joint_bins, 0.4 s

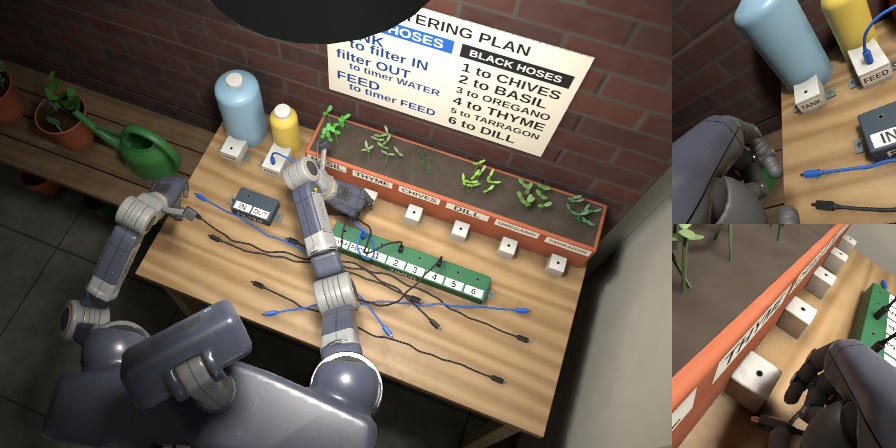R joints -14 59 -15 40 -26 -106 116, 634 -151 899, 20 -2 -98, -12 -99 0, 11, tips 17 29 106, 18 65 107, 6 43 74, -10 40 66, -22 39 59. L joints 57 51 -58 109 38 -88 26, 520 259 1003, 8 -6 -99, -100 -3 -8, 14, tips 17 -27 106, 17 -68 108, 6 -43 74, -10 -40 66, -21 -39 59. Torso joints 589. Base. Camera -111 -236 2372, 42 7 -91, 14 -99 -2

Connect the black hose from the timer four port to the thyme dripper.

127 122 128 121 127 139 137 28 128 128 128 128 128 128 128 128 128 128 128 128 128 128 128 128 128 128 128 128 128 128 37 128 128 128 128 128 128 128 128 128 128 128 128 128 128 128 128 128 128 128
